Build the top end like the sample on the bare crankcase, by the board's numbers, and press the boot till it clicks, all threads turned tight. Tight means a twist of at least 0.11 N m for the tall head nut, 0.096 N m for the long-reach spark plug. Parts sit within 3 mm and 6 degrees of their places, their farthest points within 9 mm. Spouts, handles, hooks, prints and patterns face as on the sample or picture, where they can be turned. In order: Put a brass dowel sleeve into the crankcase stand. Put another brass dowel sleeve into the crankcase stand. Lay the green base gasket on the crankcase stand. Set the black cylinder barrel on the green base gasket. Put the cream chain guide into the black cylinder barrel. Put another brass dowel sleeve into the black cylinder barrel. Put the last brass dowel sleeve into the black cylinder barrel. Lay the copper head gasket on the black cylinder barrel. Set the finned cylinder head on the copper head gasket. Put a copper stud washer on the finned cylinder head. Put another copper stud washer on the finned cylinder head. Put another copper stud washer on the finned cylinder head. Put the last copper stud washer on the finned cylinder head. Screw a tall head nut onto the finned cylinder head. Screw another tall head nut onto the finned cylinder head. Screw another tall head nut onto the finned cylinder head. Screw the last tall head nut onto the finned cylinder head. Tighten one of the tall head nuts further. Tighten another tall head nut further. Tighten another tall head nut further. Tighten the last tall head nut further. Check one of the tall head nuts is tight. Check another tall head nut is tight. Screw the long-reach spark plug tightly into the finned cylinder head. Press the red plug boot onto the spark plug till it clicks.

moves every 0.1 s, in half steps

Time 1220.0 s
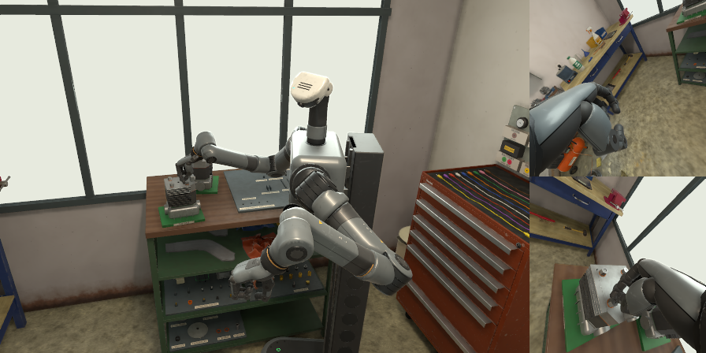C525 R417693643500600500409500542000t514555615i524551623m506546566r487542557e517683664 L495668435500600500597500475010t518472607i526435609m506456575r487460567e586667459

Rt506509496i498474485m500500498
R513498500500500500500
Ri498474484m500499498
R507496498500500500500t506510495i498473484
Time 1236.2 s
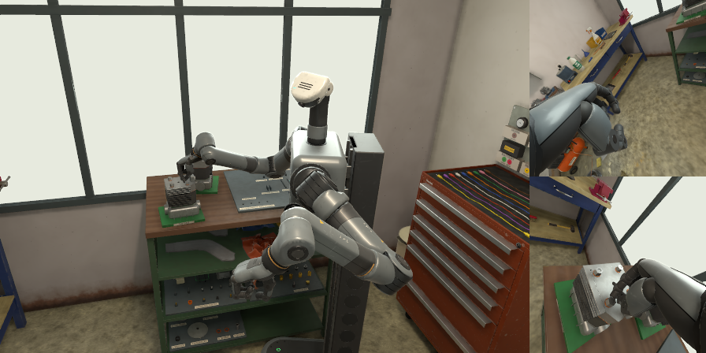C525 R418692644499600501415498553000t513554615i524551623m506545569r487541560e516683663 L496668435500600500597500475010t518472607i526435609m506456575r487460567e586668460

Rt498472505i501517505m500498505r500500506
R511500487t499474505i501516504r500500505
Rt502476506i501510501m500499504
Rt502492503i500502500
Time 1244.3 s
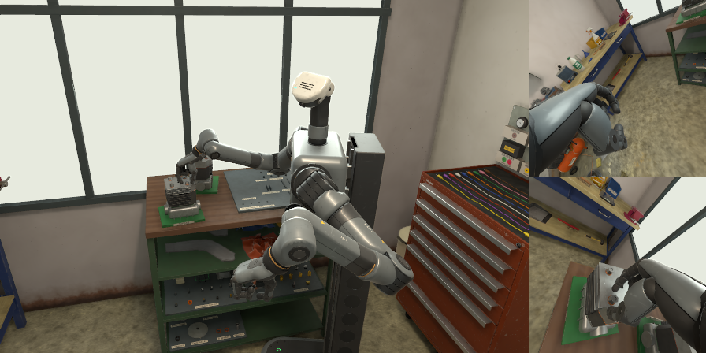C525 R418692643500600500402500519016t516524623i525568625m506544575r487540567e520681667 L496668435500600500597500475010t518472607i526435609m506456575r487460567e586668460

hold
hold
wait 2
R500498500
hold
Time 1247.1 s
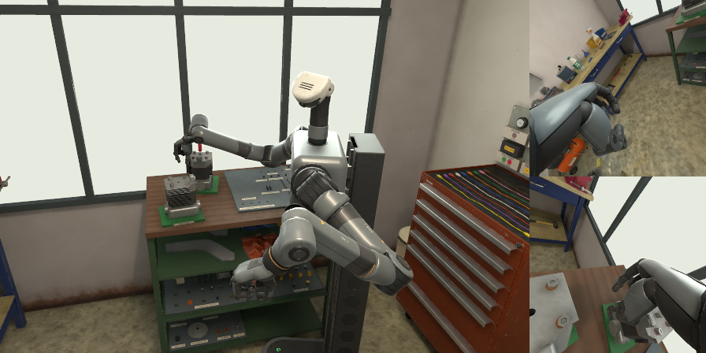C525 R408683677500600500419500559014t517525623i525567624m506544575r487540567e511673669 L496668435500600500597500475010t518472607i526435609m506456575r487460567e586668460

R503502484500472500500t500501500i500500501m500500501r500499500
R505502480500456500500t501506499i500495499m500500499r500500499
R503502478500444500500t501512498i499489497m500500497r500500497
R503502480500440500500t500498500i500502500m500500501r500500501
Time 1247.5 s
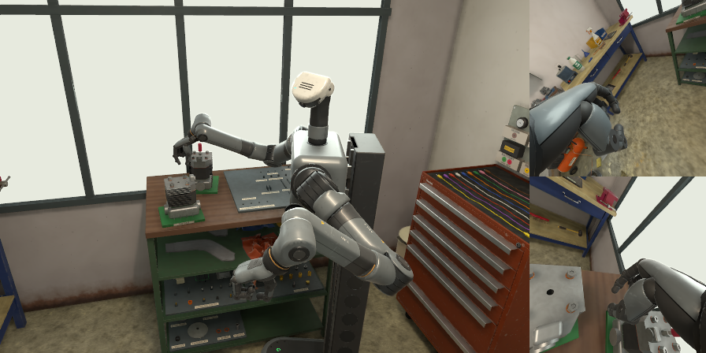C525 R409684673500600500405500531006t518531622i525561623m506544574r487540565e515673671 L496668435500600500597500475010t518472607i526435609m506456575r487460567e586668460

R503502480498438499500t499495501m500500501
R503502478498438499500m500500502r500500502
R503502478500440500500
R503502478500440500500
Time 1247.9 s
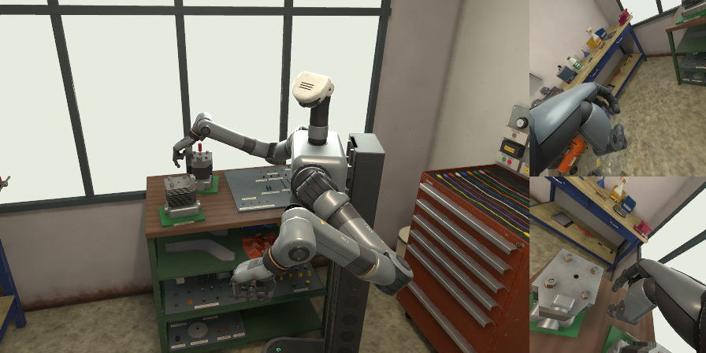C525 R410684668500600500401500485013t517526623i525567625m506544575r487540567e516671673 L496668435500600500597500475010t518472607i526435609m506456575r487460567e586668460

R501500477498438499500
R503502478499438497500
R503506478501438498500
R503508478500438500500
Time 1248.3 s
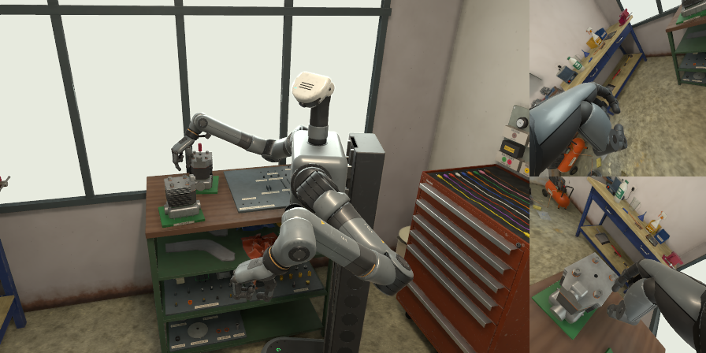C525 R411685664500600500415500447013t517526623i525567625m506544575r487540567e512668673 L496668435500600500597500475010t518472607i526435609m506456575r487460567e586668460

R503508478498438499500
R505510479498438499500
R505512480500438500500
R503516484500440500500
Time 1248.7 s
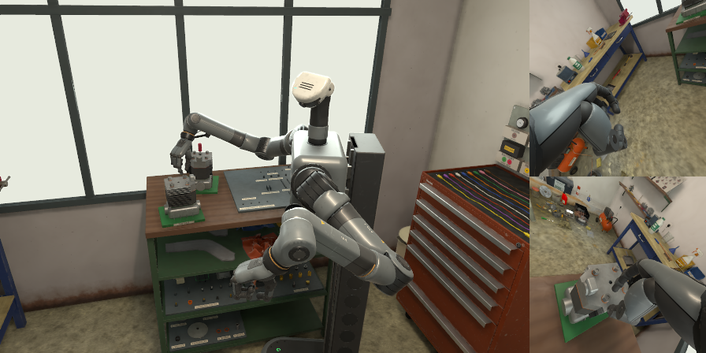C525 R412687659500600500453500412013t517526623i525567625m506544575r487540567e504664671 L496668435500600500597500475010t518472607i526435609m506456575r487460567e586668460

R503518486500444500500
R501518490501456498500
R499514496501472498500
R501508498500486500500
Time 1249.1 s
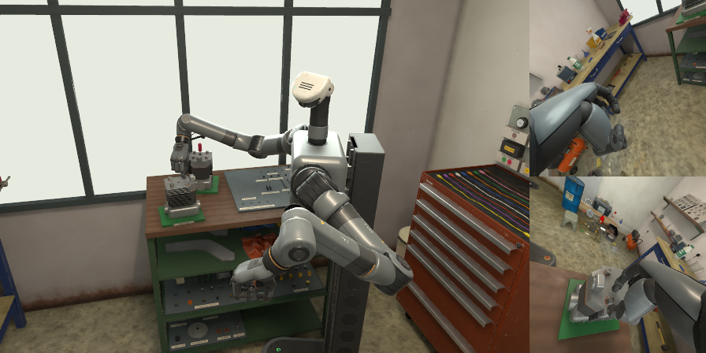C525 R412690656500600500484500401013t517526623i525567625m506544575r487540567e497661667 L496668435500600500597500475010t518472607i526435609m506456575r487460567e586668460

R502504501500494500500
hold
R500500500
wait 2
R500504500500498500500t500504500i500498500
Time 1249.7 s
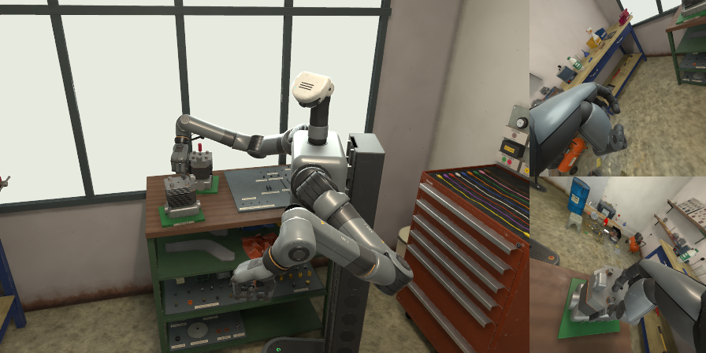C525 R412691656500600500487500401013t517526623i525567625m506544575r487540567e496661667 L496668435500600500597500475010t518472607i526435609m506456575r487460567e586668460

R500506500t500505500i499496500
Rt500505500
R500502500t500504500i499496500
Rt500499500i499496500
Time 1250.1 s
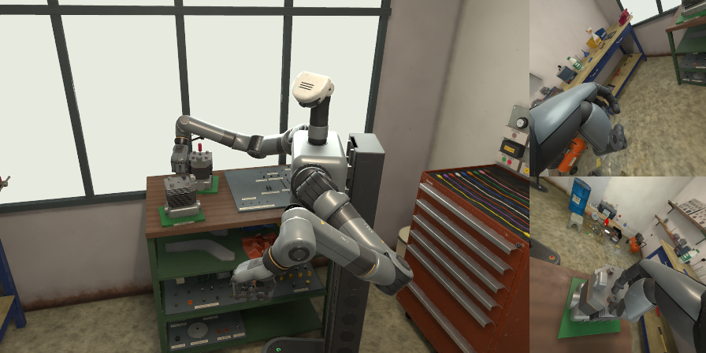C525 R412692656500600500487500401007t517530624i525563625m506544575r487540567e496661666 L496668435500600500597500475010t518472607i526435609m506456575r487460567e586668460

R501500498500502500500i499496500
R501500498500504500500i499495500
R500500500500506500500i499495500
R499500502500506500500i499495500
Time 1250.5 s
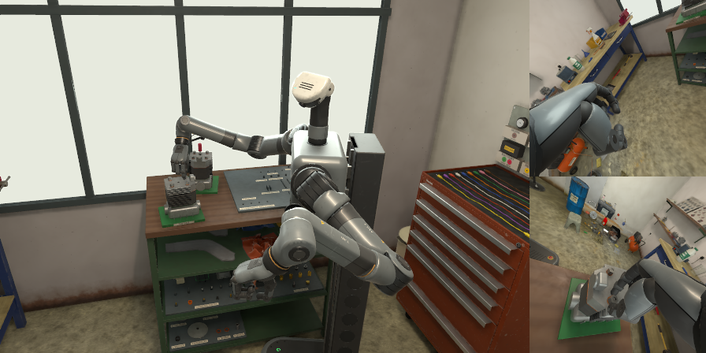C525 R412692656500600500485500401006t516528624i524558625m506544575r487540567e497661667 L496668435500600500597500475010t518472607i526435609m506456575r487460567e586668460

R499500502500506500500i499495500
R499500502502508501500t501506499i500494498
R499502502502508501500t502518495i499483492m500500497r500500498
R501502503500510500500t504529489i498473485r500500497
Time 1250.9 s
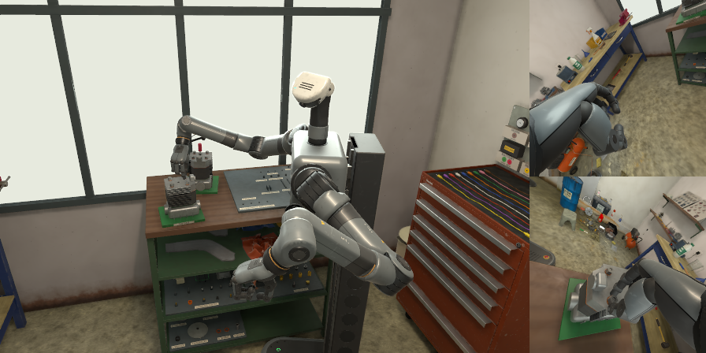C525 R412692656500600500480500402003t516530623i524555625m506544574r487540566e498662667 L496668435500600500597500475010t518472607i526435609m506456575r487460567e586668460

R501500503499514502500t504531487i498471483m500500497
R499500502499514502500t505531487i497471483m500500497r500500497
R499500502500514500500m500500497r500500497
R497500501500514500500t508529488m500500497r500500497
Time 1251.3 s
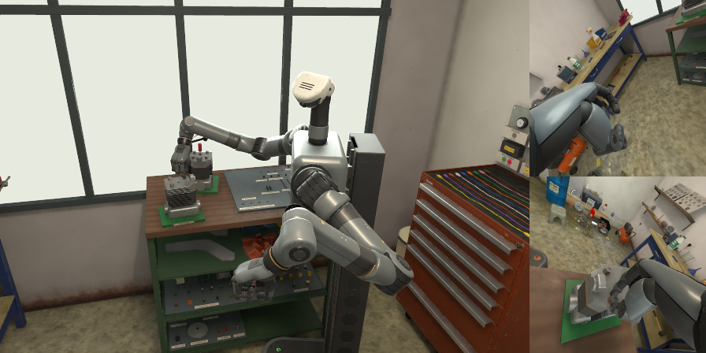C525 R412692656500600500469500405000t513533622i524555624m506544570r487540562e501664668 L497668435500600500597500475010t518472607i526435609m506456575r487460567e586668460

R497500501500514500500i498470483m500500497r500500497
R497500501500514500500
R497500501500512500500m500500497r500501497
R499500502502514501500
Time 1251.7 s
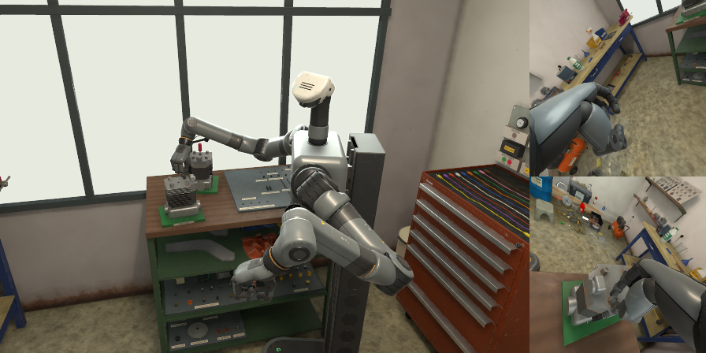C525 R412692656500600500461500408000t512532622i524554624m506544567r487540559e503666669 L496668435500600500597500475010t518472607i526435609m506456575r487460567e586668460

R499500504501514503500t511530488i498472483m500500497
R497500503499514502500m500501498r500501499
R497498503500514500500
R497498503500514500500
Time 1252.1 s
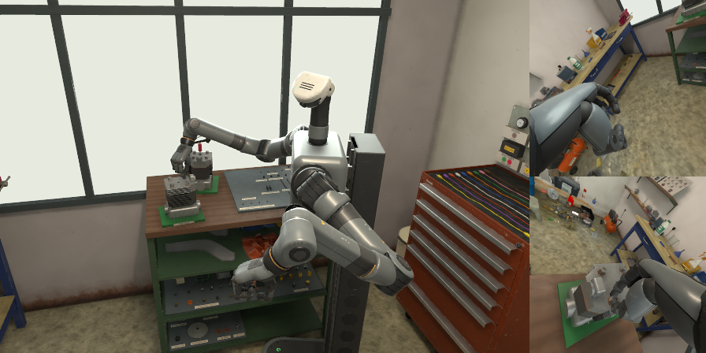C525 R412692656500600500451500413000t511533622i524554624m506545564r487542557e506667670 L497668435500600500597500475010t518472607i526435609m506456575r487460567e586668460

R497500503500514500500
R499498504502514501500t513530487r500501499
R499498504502514501500
R499500504499514502500
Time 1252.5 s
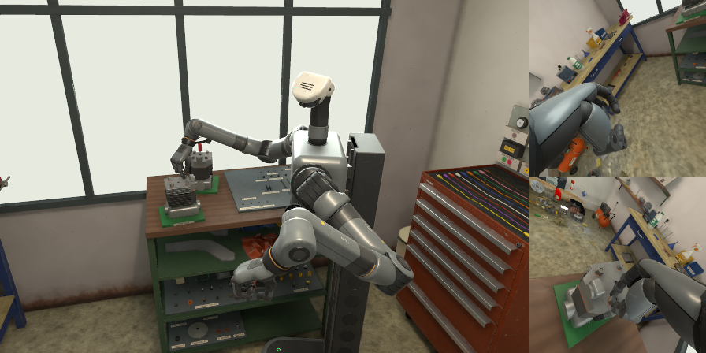C525 R412692656500600500442500418000t512533622i524554624m506545564r486543556e508668671 L496668435500600500597500475010t518472607i526435609m506456575r487460567e586668460

R499498502499514502500
hold
hold
hold
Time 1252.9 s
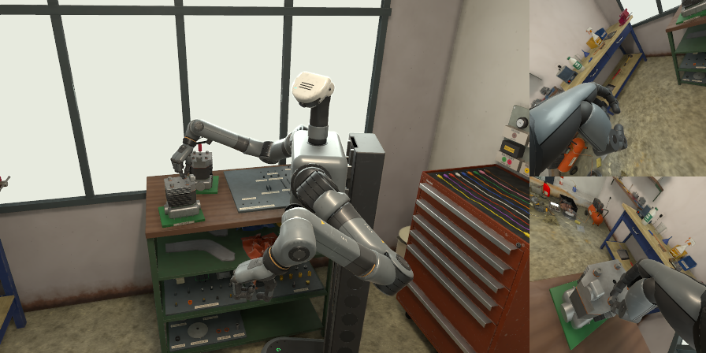C525 R412692657499600499437499422000t512532623i524554624m506545564r486543556e510669671 L496668435500600500597500475010t518472607i526435609m506456575r487460567e586668460

hold
R499500502500510500500t514530487i498471483
R499500502500520500500
R501498503500524500500
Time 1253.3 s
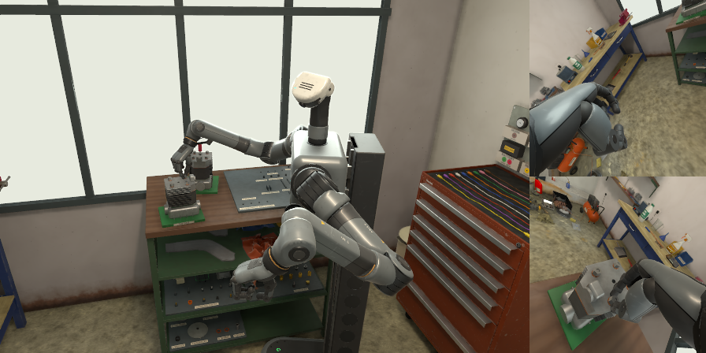C525 R412692657500600499432499427001t512532623i524554624m506545564r486543556e511670671 L496668435500600500597500475010t518472607i526435609m506456575r487460567e586668460

R502498501500524500500
R502498501502524501500t513528489i498473485m500500499
R502498501502524501500t514531487i498471483
R502498501500524500500
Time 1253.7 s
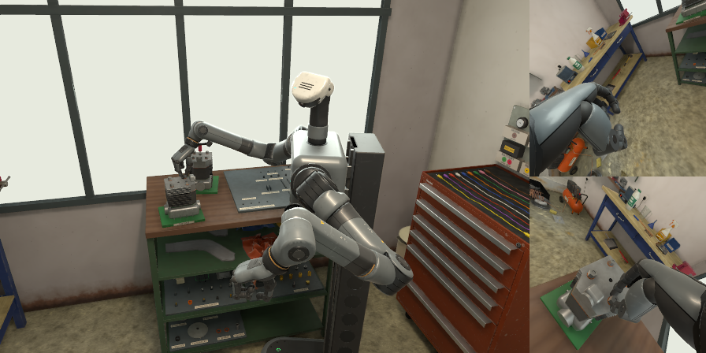C525 R412692657499600500420500440001t513532623i524554625m506545563r486543556e515672672 L496668435500600500597500475010t518472607i526435609m506456575r487460567e586668460

R502498501500522500500
R503498499500514500500
hold
hold
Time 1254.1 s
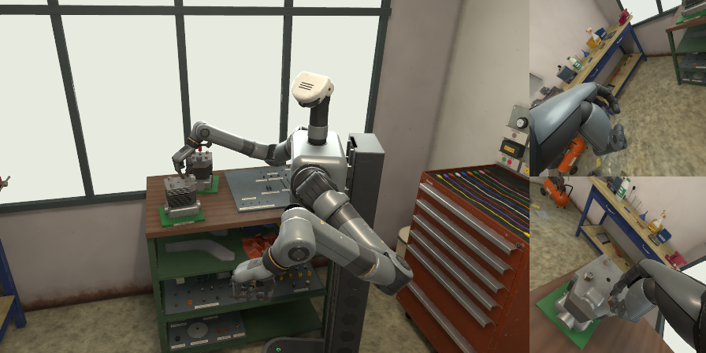C525 R412692657500600500414500449001t513532623i524554625m506545563r486543556e516673672 L496668435500600500597500475010t518472607i526435609m506456575r487460567e586668460

R503498499500510500500
R503498499500520500500
R503498499500524500500
R503498499500524500500t515531486
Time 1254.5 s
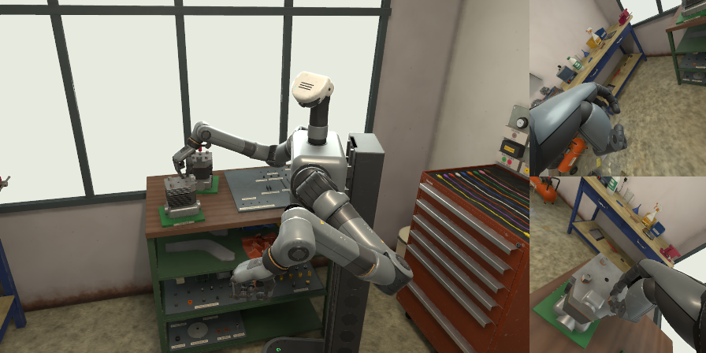C525 R412692657500600500409500459001t513532623i524554625m506545563r486543556e518674672 L496668435500600500597500475010t518472607i526435609m506456575r487460567e586668460

R503498499502524501500
R504498499502524501500
R504498499500524500500
R503498499500522500500
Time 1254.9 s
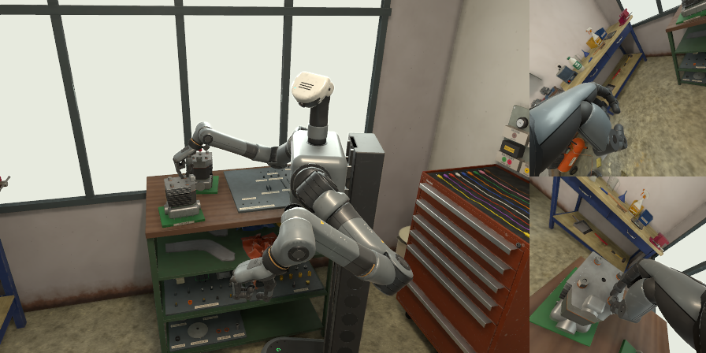C525 R412692657499600500404500473001t513533623i524554625m506545563r486543556e519676671 L496668435500600500597500475010t518472607i526435609m506456575r487460567e586668460

R503498499500514500500
hold
hold
R503498497500508500500
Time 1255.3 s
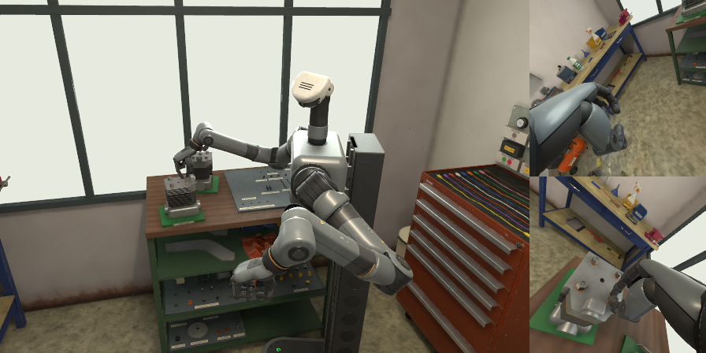C525 R412692658499600500402499481001t513532623i524554625m506545563r486543556e520676671 L496668435500600500597500475010t518472607i526435609m506456575r487460567e586668460

R503498497500516500500t516531486i498470482
R503498499500518500500
R505498498500518500500
R505498498500512500500
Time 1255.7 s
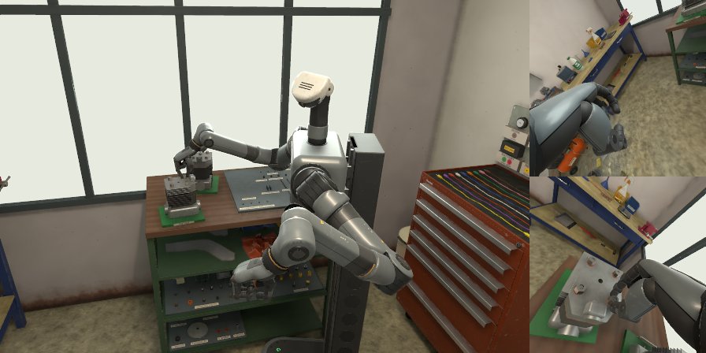C525 R412692658499600500400499493001t513533623i524555625m506545563r486543556e520677670 L496668435500600500597500475010t518472607i526435609m506456575r487460567e586668460

hold
R503498497501502498500
Rt517531486i498470482
hold
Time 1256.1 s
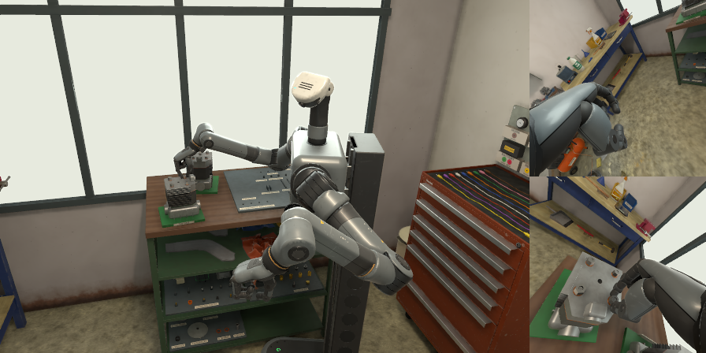C525 R412692658500600500400500495001t513532623i524554625m506545563r486543556e520677670 L496668435500600500597500475010t518472607i526435609m506456575r487460567e586668460

R503498499500500500500
hold
hold
hold
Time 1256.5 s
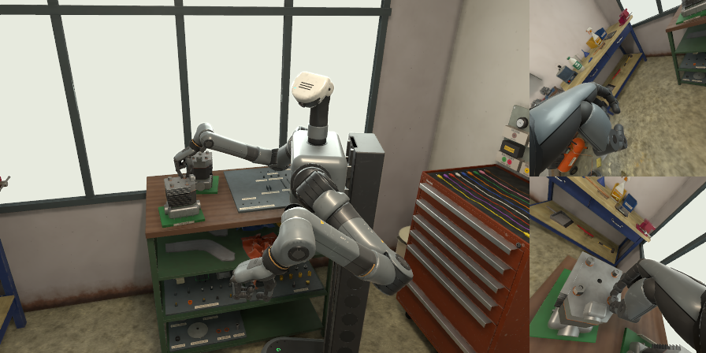C525 R412692658499600500400499494001t515532623i524555625m506545563r486543556e520677670 L496668435500600500597500475010t518472607i526435609m506456575r487460567e586668460

R503498497500494500500t513528488i498473485
R504498495501488498500t506512497i499488495
R504498495501486498500t499500500i500500499
R503498497500488500500t499499500i500501500
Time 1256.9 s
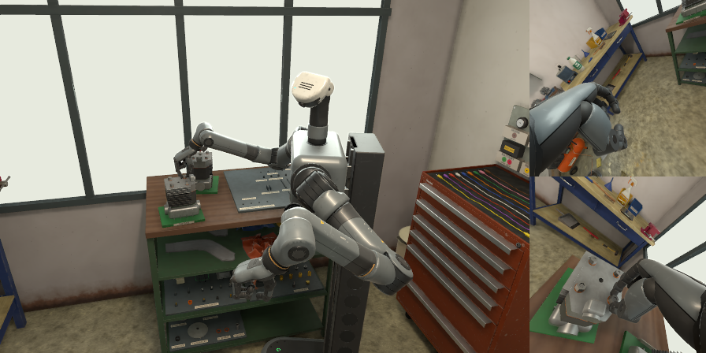C525 R412692658500600500401500487003t514531623i524557625m506545563r486543556e520677671 L496668435500600500597500475010t518472607i526435609m506456575r487460567e586668460

Rt500498500i500501500
R501498498t500498500i500501500
R501496498t500496500i500503500m500500501r500500501
R500492500t501494500i501509499m500499505r500499505
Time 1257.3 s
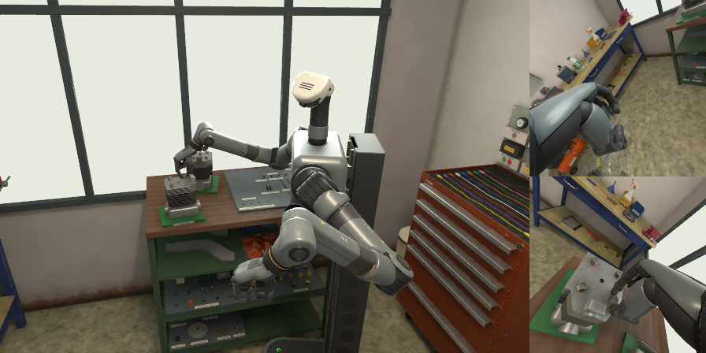C525 R413691657500600500401500485008t514528623i525560625m506545563r486543557e520676671 L496668435500600500597500475010t518472607i526435609m506456575r487460567e586668460

R500488500t502496500i501508500m500500506r500497506
R500482500500498500500t502499500m500500506r500498507
R499476497500492500500m500500506r500499505
R496472492500486500500m500500505r500500504
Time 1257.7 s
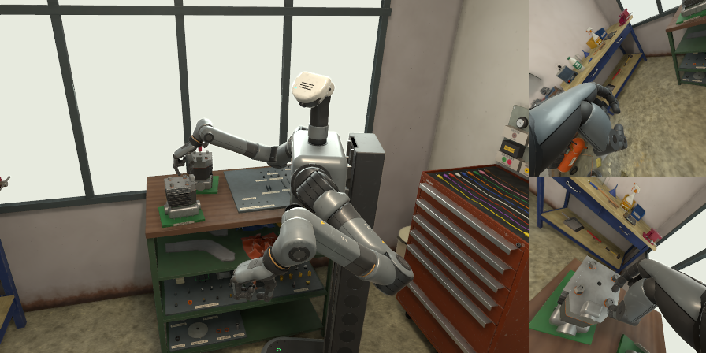C525 R412688657499600500402499482014t516525623i525567625m506544570r487540564e519675672 L496668435500600500597500475010t518472607i526435609m506456575r487460567e586668460

R489474482501478498500m500499504
R484476471501468498500
R482486466500464500500
R479494461500466500500
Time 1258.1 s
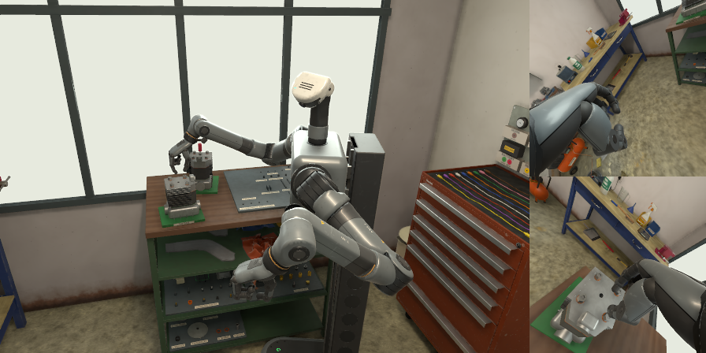C525 R409683651500600500409500459013t516526623i525567625m506543574r487540566e513671671 L496668435500600500597500475010t518472607i526435609m506456575r487460567e586668460

R480502459498466499500
R480506459498464499500
R479510461500464500500
R479514461500464500500
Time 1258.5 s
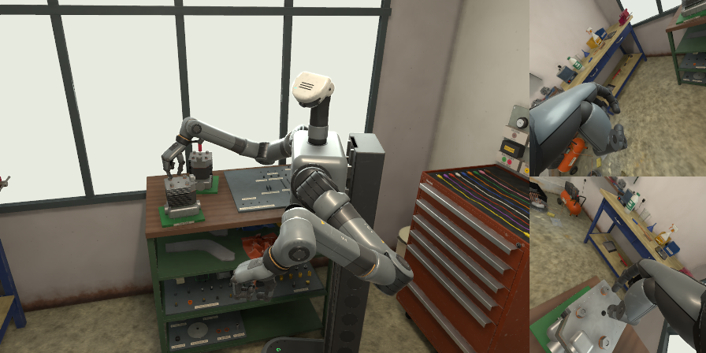C525 R405685642500600500423500436013t516526623i525567625m506543574r487540566e505669668 L496668435500600500597500475010t518472607i526435609m506456575r487460567e586668460

R483520464500464500500
R485524470500466500500
R492524480498476499500
R497522490498486499500
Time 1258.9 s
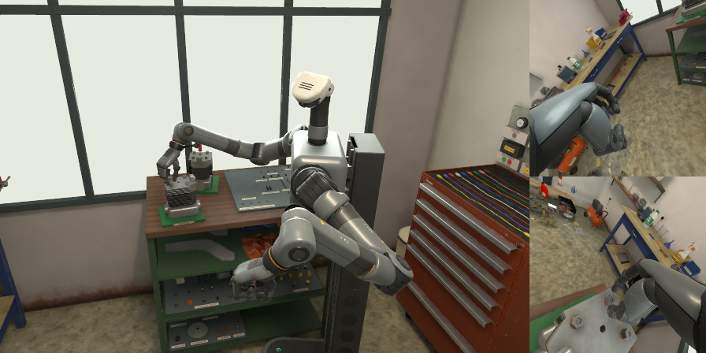C525 R402689636500600500438500422013t516526623i525567625m506543574r487540566e499668664 L496668435500600500597500475010t518472607i526435609m506456575r487460567e586668460

R499514497
R500508500500498500500
hold
hold
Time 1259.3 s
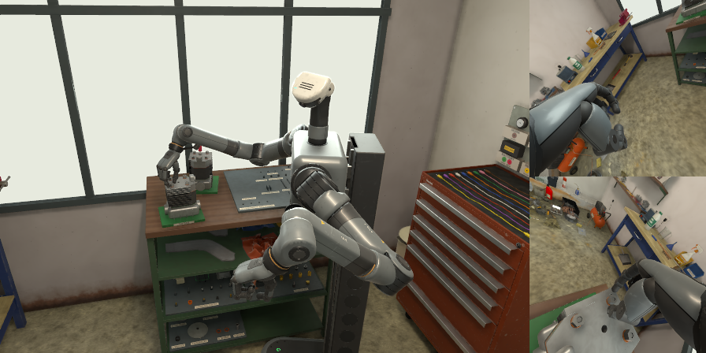C525 R402691636500600500440500420013t516526623i525567625m506543574r487540566e499669664 L496668435500600500597500475010t518472607i526435609m506456575r487460567e586668460

hold
R500502500499498502500t500504501i499494500
R500506500499496502500
R500504500500496500500t500504500i499494500
R500502500t500506500i499494500
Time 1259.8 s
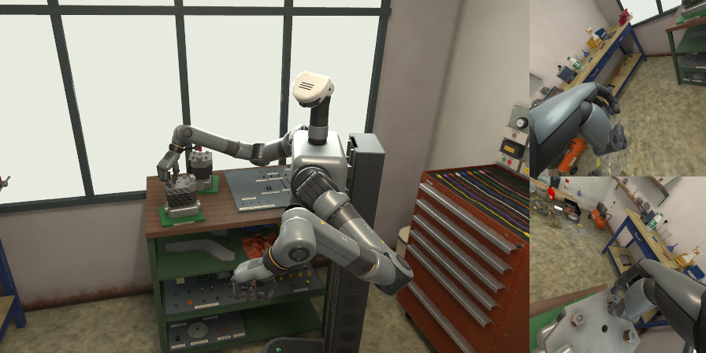C525 R402692636500600500442499419007t516529624i525561625m506543574r487540566e499669663 L496668435500600500597500475010t518472607i526435609m506456575r487460567e586668460

Rt500506500i499494500
R500500500500502500500t501500500i499493500
R500502500500506500500t501507498i499493498
R500502500500506500500t502519493i498482491m500500498r500500498
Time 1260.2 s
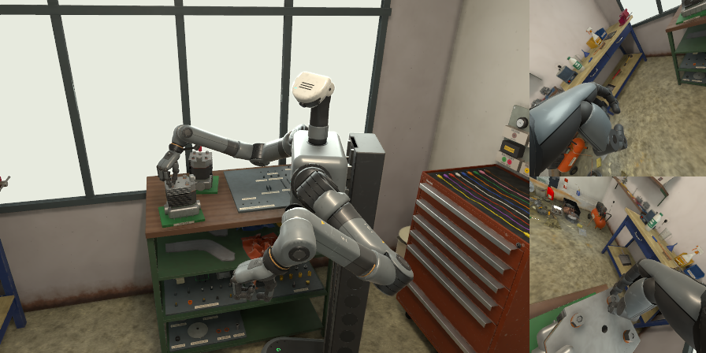C525 R402692636500600500440499420003t516530624i524557626m506543574r487540566e499669663 L496668435500600500597500475010t518472607i526435609m506456575r487460567e586668460

R502502501502506501500t504531487i498473484m500500497r500500497
R501500503500506500500t505534485i497470482m500500497
R499500502500506500500m500500497r500500497
R499500502500508500500m500500497r500500497
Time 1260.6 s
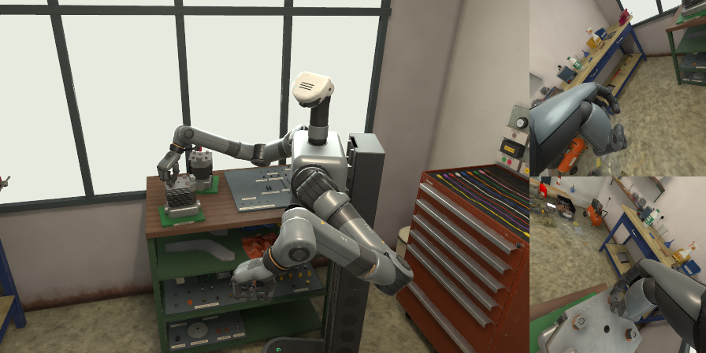C525 R402692636500600499437499422000t514533623i524556625m506544571r487540563e500670664 L496668435500600500597500475010t518472607i526435609m506456575r487460567e586668460

R499498502502510501500t508531486m500500497
R497498501500512500500m500500497r500500497
R497498501500514500500
R497498501500516500500t510531487m500500497r500501497
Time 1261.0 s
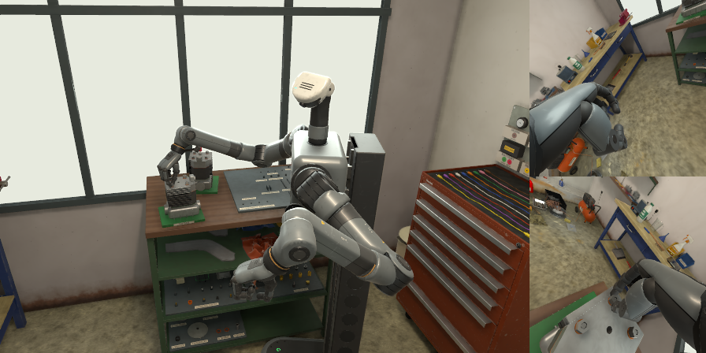C525 R402692636500600500430500429000t512534623i524555624m506544567r487540559e502671664 L496668435500600500597500475010t518472607i526435609m506456575r487460567e586668460

R497498503502518501500
R499498504501520503500
R499498504501522503500t512531486m500501498r500501499
R499498504500522500500
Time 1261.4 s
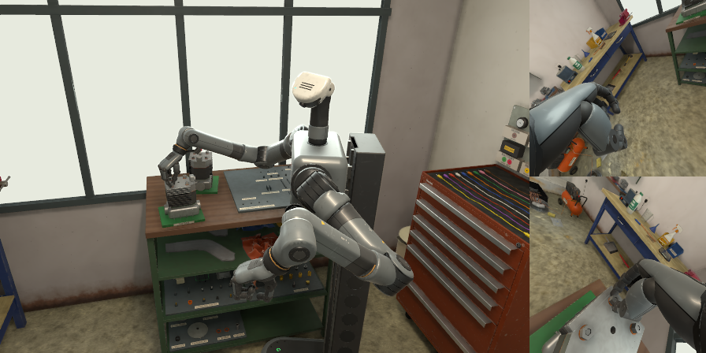C525 R402692636499600500420500440000t510535622i524555624m506544565r487542557e504673665 L496668435500600500597500475010t518472607i526435609m506456575r487460567e586668460

R497498503500522500500
R497498503502522501500
R499498504502522501500t515530486r500501499
R498498506500522500500
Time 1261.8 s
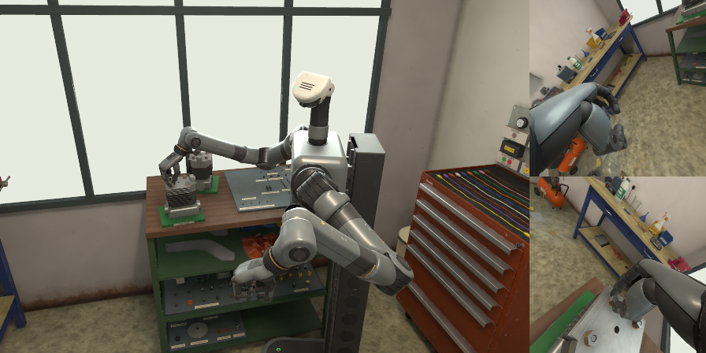C525 R402692636500600500412500453000t510535622i524554624m506545564r486542557e506674665 L496668435500600500597500475010t518472607i526435609m506456575r487460567e586668460

R498498506500522500500
R498498506502522501500
R499496504502522501500t517531486
R499496504502522501500
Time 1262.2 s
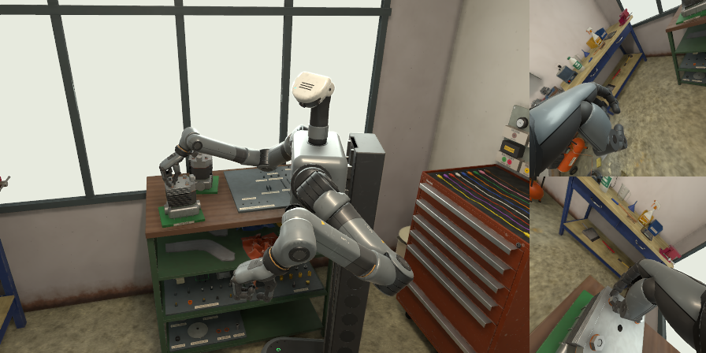C525 R402692636500600500406500467000t510535622i524554624m506545564r486543556e507676664 L496668435500600500597500475010t518472607i526435609m506456575r487460567e586668460

R498496506501522503500
R501496504499522502500
R501496504500522500500
R499496504502522501500
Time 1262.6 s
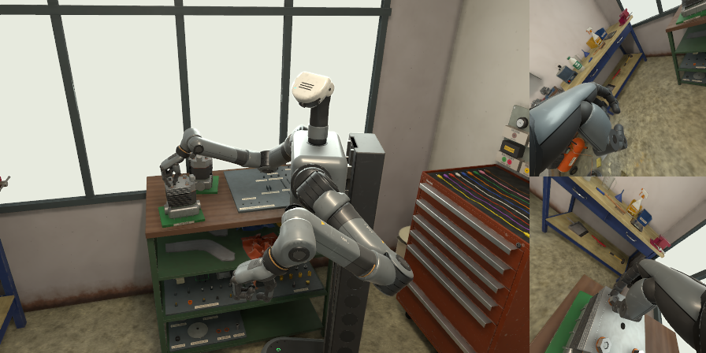C525 R402692636500600499402499480000t510535622i524555624m506545564r486543556e507677663 L496668435500600500597500475010t518472607i526435609m506456575r487460567e586668460

R501496504502524501500t518531486i498471483
R501496504500524500500
R501496504500522500500
R501496504502522501500
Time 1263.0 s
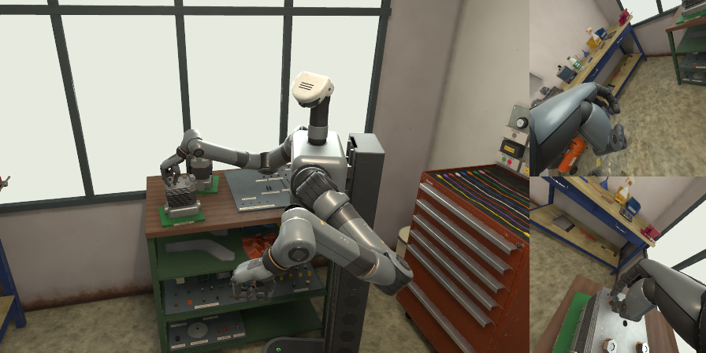C525 R402692636500600500400500496000t511534622i524555624m506545564r486543556e507679662 L496668435500600500597500475010t518472607i526435609m506456575r487460567e586668460

R501496504502522501500
R501496503500522500500t518532485
R501496503500524500500
R501496503502524501500
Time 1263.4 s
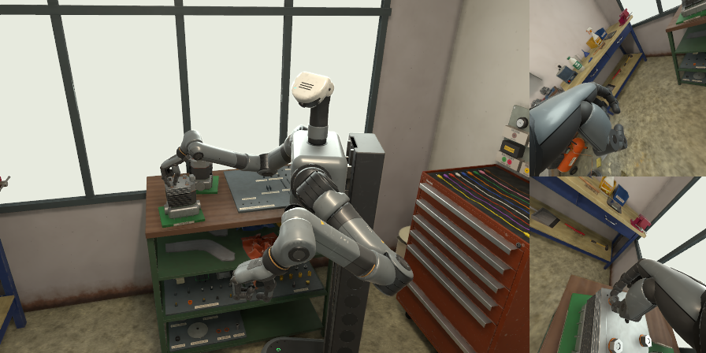C525 R402692636500600500401500511000t511534622i524555624m506545564r486543556e506680660 L496668435500600500597500475010t518472607i526435609m506456575r487460567e586668460

R501496503502522501500
R501496503500522500500t519532485i498470482
R501496503500522500500
R501496503500522500500
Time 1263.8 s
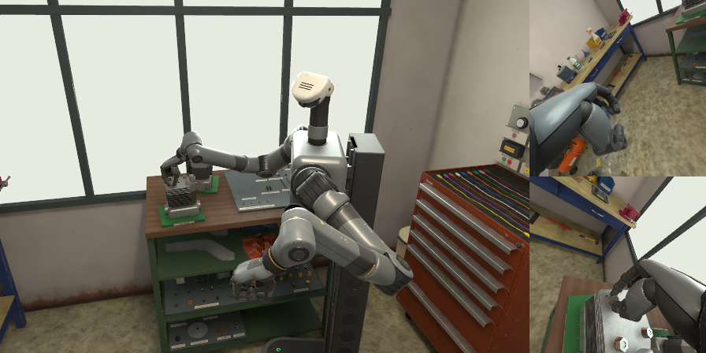C525 R402692637500600500404500528000t511534623i524555624m506545564r486543556e505681658 L496668435500600500597500475010t518472607i526435609m506456575r487460567e586668460

R503496503500524500500
R503496503500524500500t520532485i498470482
R503496503502522501500
R502496501502520501500
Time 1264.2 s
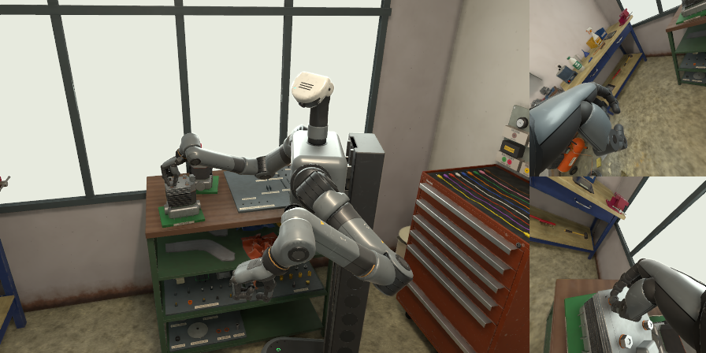C525 R403692637500600500409500541000t512534623i524555624m506545564r486543556e503681656 L496668435500600500597500475010t518472607i526435609m506456575r487460567e586668460

R502496501500514500500
hold
hold
R502496501500496500500t513525491i498476488
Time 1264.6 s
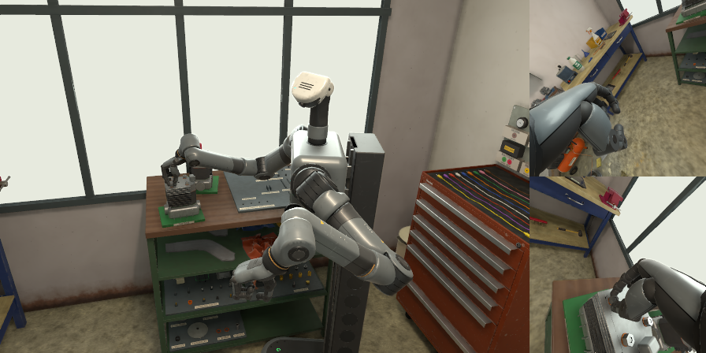C525 R403692637500600500412500548000t512534623i524555624m506545564r486543556e503682655 L496668435500600500597500475010t518472607i526435609m506456575r487460567e586668460

R502496501500490500500t506509498i499491497
R501496503500488500500t500499500i500501500
R501496503501488498500
Rt500499499i500501499
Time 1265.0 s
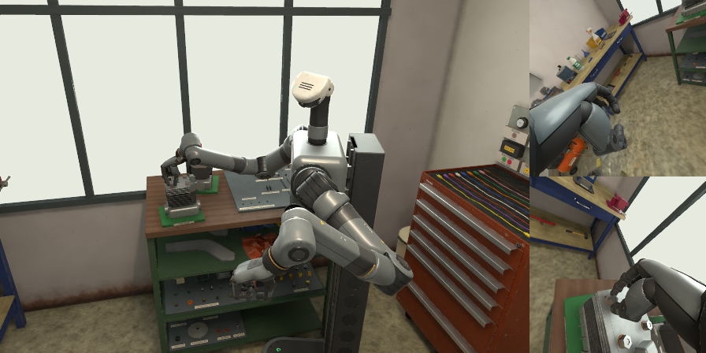C525 R403692637500600500408500540003t512532623i524558625m506545564r486543556e504681656 L496668435500600500597500475010t518472607i526435609m506456575r487460567e586668460

R502498501500498500500t500498499i500501499
R500496500t501495500i500505500m500500502r500499502
R501494498t503493501i501509500m500499506r500499505
R501488498t504496501m500500506r500499505
